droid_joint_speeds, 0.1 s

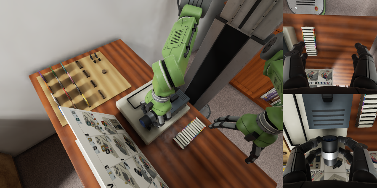R joints -30 20 31 34 32 -102 -29, 526 58 108, 0 1 -100, 0 100 1, 39, tips 19 -28 146, 18 27 145, -18 30 146, -18 -31 146. L joints 20 -18 30 96 53 -139 -56, 382 306 151, 0 0 -100, -1 100 0, 126, tips 18 74 147, 18 -74 147, -18 -74 147, -18 74 147. Torso joints 813. Base. Camera 745 186 623, -39 -39 -83, -78 62 8

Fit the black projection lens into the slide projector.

[0.01, 0.11, -0.15, -0.07, -0.07, 0.15, -0.08, 0.81, 0.000, 0.000, 0.000, 0.000, 0.000, 0.000, 0.000, 0.000, 0.000, 0.000, 0.000, 0.000, 0.00, 0.00, 0.00, 0.00, 0.00, 0.00, 0.00, 0.00, 0.000, 0.000, 0.000, 0.000, 0.000, 0.000, 0.000, 0.000, 0.000, 0.000, 0.000, 0.000, 0.000, 0.000, 0.000, 0.00]
